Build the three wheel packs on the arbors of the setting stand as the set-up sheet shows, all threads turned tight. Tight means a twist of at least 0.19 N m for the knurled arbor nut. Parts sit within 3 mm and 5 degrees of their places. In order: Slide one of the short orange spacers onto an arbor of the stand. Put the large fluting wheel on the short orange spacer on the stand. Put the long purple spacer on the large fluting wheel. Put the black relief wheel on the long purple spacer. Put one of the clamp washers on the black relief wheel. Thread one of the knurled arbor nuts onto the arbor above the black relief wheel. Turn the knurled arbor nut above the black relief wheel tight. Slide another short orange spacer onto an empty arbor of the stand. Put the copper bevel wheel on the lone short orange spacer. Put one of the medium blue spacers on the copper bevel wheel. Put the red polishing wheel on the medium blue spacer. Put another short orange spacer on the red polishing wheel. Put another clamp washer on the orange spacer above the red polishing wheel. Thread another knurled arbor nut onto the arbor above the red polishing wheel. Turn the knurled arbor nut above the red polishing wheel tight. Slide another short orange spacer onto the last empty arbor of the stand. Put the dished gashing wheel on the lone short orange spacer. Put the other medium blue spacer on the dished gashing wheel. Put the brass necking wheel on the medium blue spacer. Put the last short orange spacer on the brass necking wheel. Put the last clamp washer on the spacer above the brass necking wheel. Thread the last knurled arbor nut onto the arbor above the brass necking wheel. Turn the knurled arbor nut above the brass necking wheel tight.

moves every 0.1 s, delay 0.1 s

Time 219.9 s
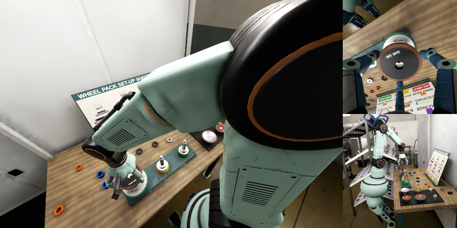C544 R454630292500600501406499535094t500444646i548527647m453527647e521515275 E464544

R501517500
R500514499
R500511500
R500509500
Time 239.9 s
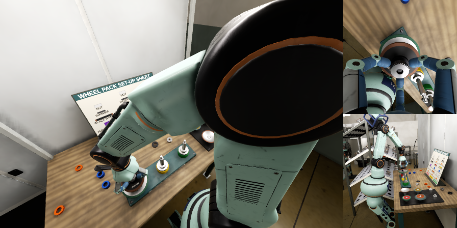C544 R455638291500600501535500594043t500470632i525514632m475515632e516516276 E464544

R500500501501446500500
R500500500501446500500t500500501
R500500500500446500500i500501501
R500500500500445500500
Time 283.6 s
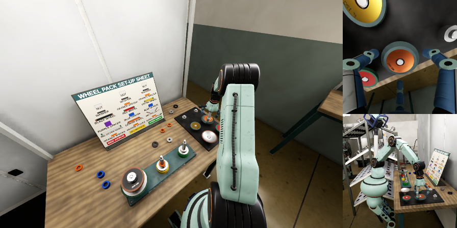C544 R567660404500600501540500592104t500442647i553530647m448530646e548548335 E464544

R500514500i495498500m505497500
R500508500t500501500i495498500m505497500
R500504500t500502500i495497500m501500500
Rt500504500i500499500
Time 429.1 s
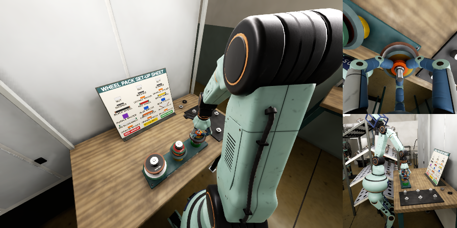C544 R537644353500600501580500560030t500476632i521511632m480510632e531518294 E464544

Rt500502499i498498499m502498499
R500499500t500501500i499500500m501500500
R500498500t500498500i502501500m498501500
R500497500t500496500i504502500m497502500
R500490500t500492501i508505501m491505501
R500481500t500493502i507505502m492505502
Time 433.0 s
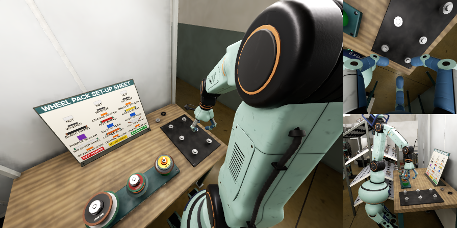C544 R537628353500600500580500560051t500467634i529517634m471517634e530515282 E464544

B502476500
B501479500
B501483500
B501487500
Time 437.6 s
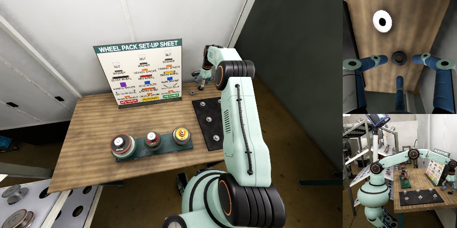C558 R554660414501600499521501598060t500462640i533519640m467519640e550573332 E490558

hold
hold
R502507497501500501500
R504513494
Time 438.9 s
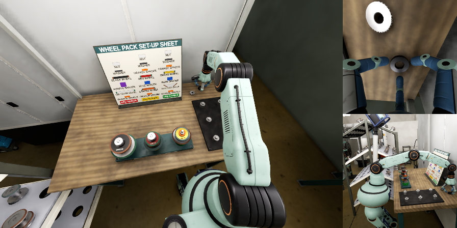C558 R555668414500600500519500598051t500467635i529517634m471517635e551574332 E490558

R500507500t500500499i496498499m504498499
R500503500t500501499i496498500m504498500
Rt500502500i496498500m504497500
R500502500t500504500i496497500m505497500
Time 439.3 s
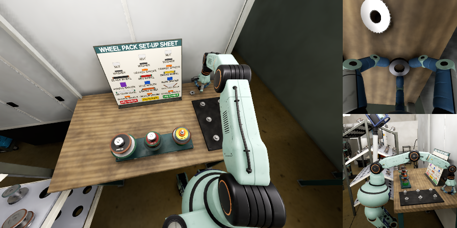C558 R555670414500600500519500598043t500468632i525514633m475514633e551576333 E490558

Ri500500499m502499500
Rt500500501i498499499m502499499
Rt500502499i494497497m505497497
Rt500503499i492496496m507496496
R499500499
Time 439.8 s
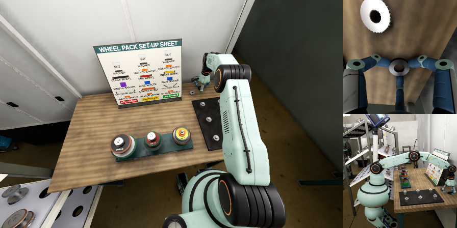C558 R555670414500600500519500598040t500470633i524514633m477514633e551576333 E490558

R497492493i494496497m506497497
R494483485
R488479472
R483479461
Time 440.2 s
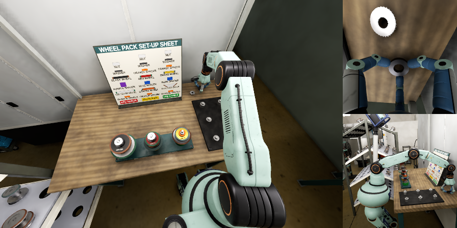C558 R553667410500600500519500598039t500469633i523513632m477513632e550569331 E490558

R481479455
R481480455
R481481455499501501500
R480481454
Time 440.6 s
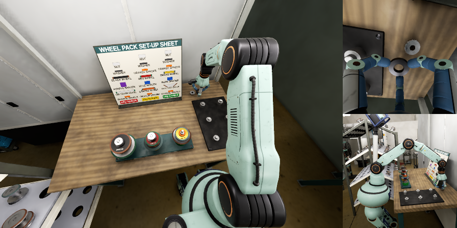C558 R546658392500600501519499598039t500469633i523513632m477513632e546547319 E490558

R480481454499500500500
R481480454
R481481455
R480481455
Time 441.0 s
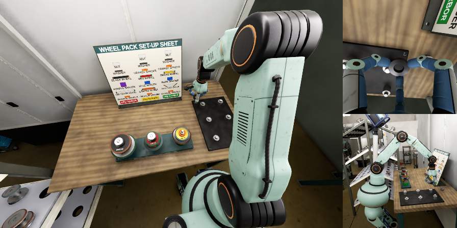C558 R537650372500600501520499598039t500469633i523513632m477513632e542531305 E490558

R480481455
R480481454
R481481454t500504498i494498498m505497498
R481481455
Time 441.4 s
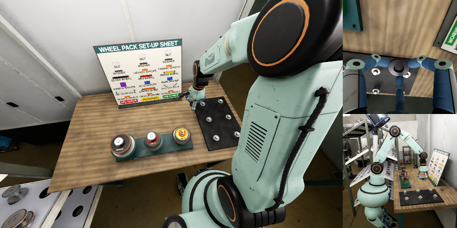C558 R529642351500600502520499598039t500469633i523513632m477513632e540520288 E490558

R480480455
R480480455
R480481454
R480481454
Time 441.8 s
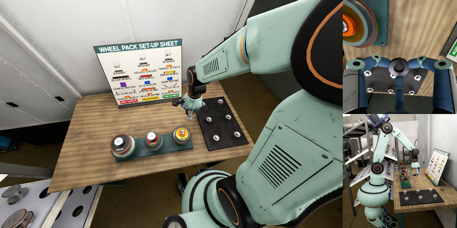C558 R520634331500600502520498598039t500470633i523514632m477513632e541512270 E490558

R480482456
R482486459
R486494469
R490502480
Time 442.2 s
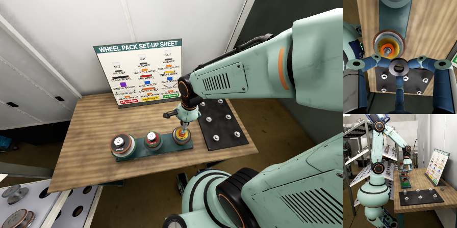C558 R512626311500600502520498598039t500470633i523514632m477513632e546508254 E490558

R495503491i495496498
R498501498499500501500
hold
hold
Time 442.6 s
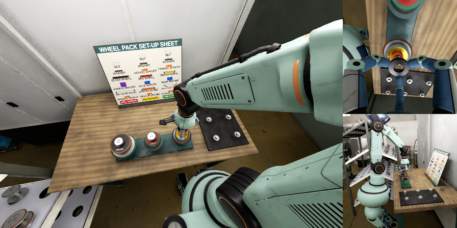C558 R510627306500600501520499598039t500470633i523513632m477513632e548508252 E490558

hold
hold
R501507498
R502515496
R502518497
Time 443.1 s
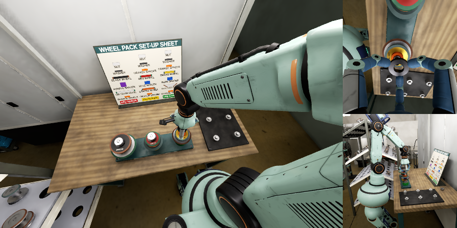C558 R510628306499600501520500598039t500470633i523513633m477513632e547508253 E490558

R501516499
R500513500
R500510500
R500505500
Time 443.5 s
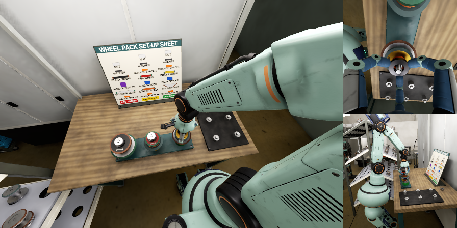C558 R510636305499600500520500598039t500470633i523513633m477513632e544509257 E490558

hold
hold
R500499500t500503498i496498498m504498498
R500498500t500501499i499499499m502499499
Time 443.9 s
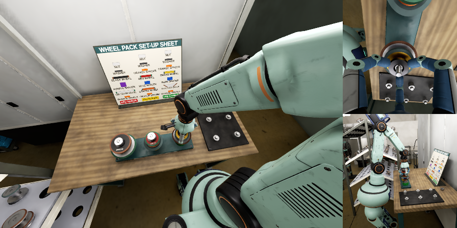C558 R510637305499600501520500598039t500470633i523513633m477513632e543509258 E490558

R500498500t500499501i501500500m499501500
R500496500t500497504i503501500m497502500
R500486500t500494508i504502500m496502501
R500477500t500493508i509506507m491505507
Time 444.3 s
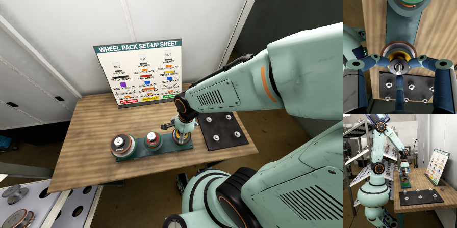C558 R510635305499600501520500598044t500467635i525514633m475514632e544509257 E490558

R500475499t500497502i507505507
R500478500499500499500m495503505
R500487500t500500499
Rt500499500
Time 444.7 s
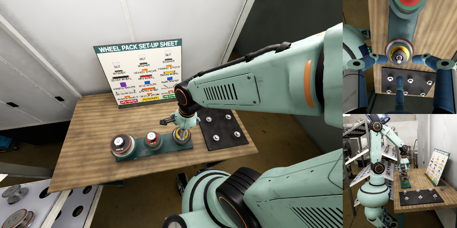C558 R510625305500600500520500598059t500463639i533519640m467519639e549508250 E490558

Rt500500499
Rt500501499
R501500502500499500500t500502498i496497494m505498494
R503500511500495500500t500505494
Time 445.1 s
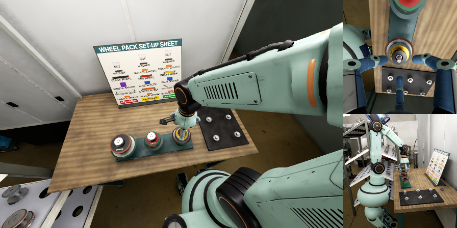C558 R510625305500600500520500598059t500463639i533519639m467519639e549508250 E490558

R506502522500490500500t500504495i496498494m504498494
R509507532500486500500
R511513537500483500500
R511516539501482500500t500500502i498498499m502499499
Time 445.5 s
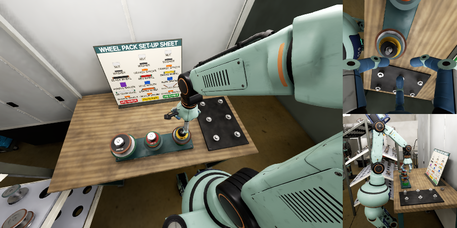C558 R513627316500600499503501600048t500468634i528516633m472516633e545508256 E490558

R511516539501482500500t500503501i493496497m507496497
R511516538501482499500t500500499i501500500m500500501
R511516538501482499500t500500498m498501501
R511517538501482500500
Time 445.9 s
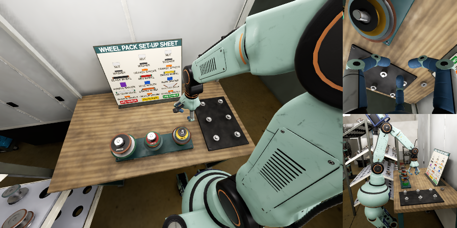C558 R518634333500600499475501597044t500469634i525514631m475514632e540512271 E490558

R511517538501482500500i501501501
R511516539501482500500
R510516538501482500500
R510516538502482500500
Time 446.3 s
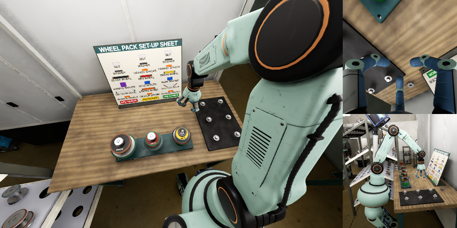C558 R523641350499600499450501586047t500468633i528516633m473516632e538519286 E490558

R511516539502482499500
R511516538501483499500
R511516538501483500500
R510516538501482500500
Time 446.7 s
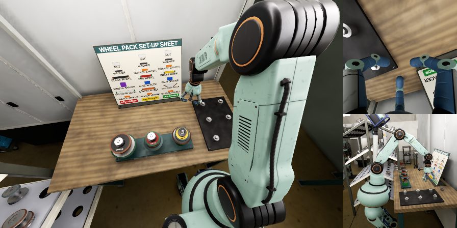C558 R528648367500600499428500570047t500468633i527516633m473516632e538528300 E490558

R510516538501482500500
R510517538501482500500
R511516538501482500500
R511516537501482500500
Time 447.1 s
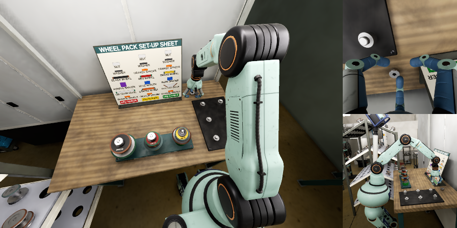C558 R532655384499600499412500547047t500468633i527516633m473516632e539540313 E490558

R510516535501484500500
R508516528501487499500
R505515520501491499500
R502509510501495500500
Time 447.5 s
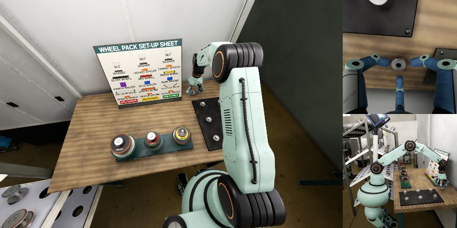C558 R536662397500600499403500526047t500468633i527516633m473516632e541554323 E490558

hold
hold
hold
R498509500501501500500t500504500i496497500m504498500
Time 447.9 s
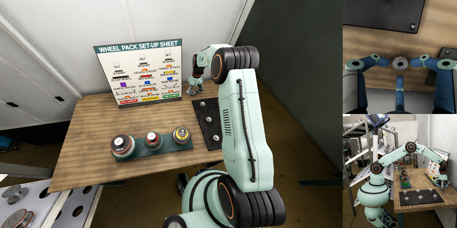C558 R536664399500600499403500523047t500468633i527516633m473516632e541557325 E490558

R497518500
R498515500i496497500m504498500
R500508500t500506500i495498500m504498500
R500503500t500506500i495498500m504497500
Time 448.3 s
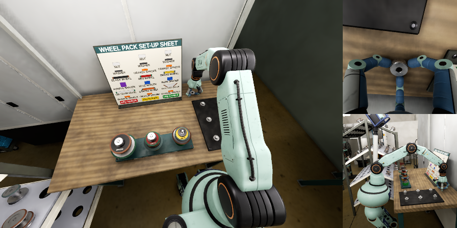C558 R536669399500600500403500524038t500472633i523513633m477514632e541560326 E490558

Rt500500499i495498500m504497500
Rt500500499i498499499m502499499
Rt500503498i496497497m504497497
R500501500t500505498i494496496m506497496
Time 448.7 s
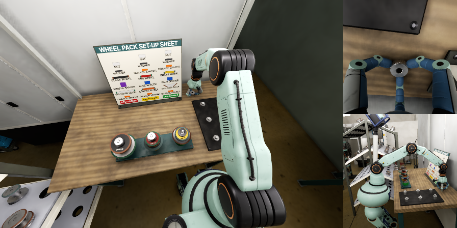C558 R536670399500600500403500524035t500473633i521512633m478512633e541560327 E490558

hold
R500499499500499500500
R498491493500496500500t500504498
R496482486500492500500
R493479475500487500500
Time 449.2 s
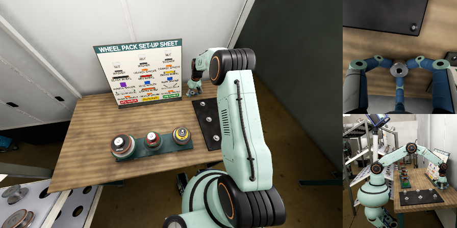C558 R535668398500600500402500521033t500474632i521512632m479512632e541558325 E490558

R490480466500484500500
R489481461500483499500
R489481460500483499500
R489482460499483500500
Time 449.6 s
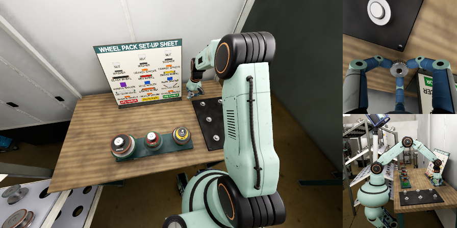C558 R531660384500600501400500499033t500474632i521512632m479512632e539543316 E490558

R489482460499483500500
R488481460499482500500
R489482461499482500500
R489482461499483500500
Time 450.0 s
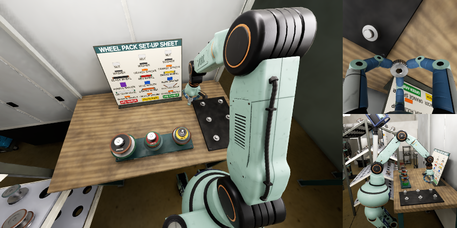C558 R527652367500600501404500473033t500474632i521512632m479512632e538530303 E490558

R489482461499483500500
R488481460499483500500
R488481460499482500500
R489482461499483500500
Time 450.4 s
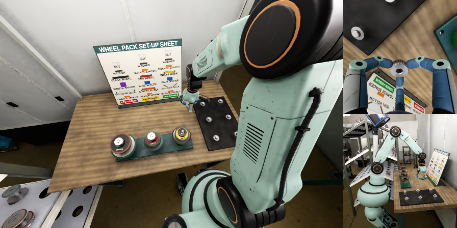C558 R522644349500600501414500448033t500474632i521512632m479512632e537520289 E490558

R489482461499483500500
R489482461500483500500
R488482461500483500500
R488482461499483500500
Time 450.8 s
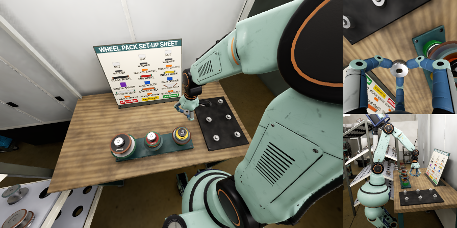C558 R517636331500600501431501427033t500474632i521512632m479512632e539513273 E490558

R488482460499482500500
R489483461499483500500
R489486463499484500500
R491494471499488500500
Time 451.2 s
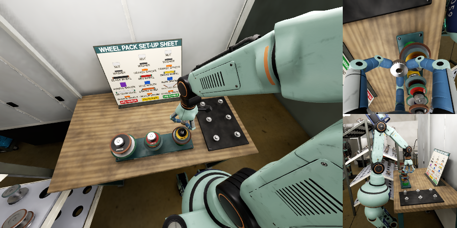C558 R512629314500600502453501412033t500474632i521511632m479513632e545508257 E490558

R494502481499492500500m505495497
R497503491499496500500
hold
R500500499
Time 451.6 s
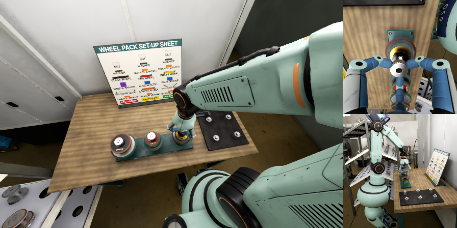C558 R510628304500600501465501406033t500474632i520511632m479512632e548508252 E490558

hold
hold
R501503500
R503506499
R502507499
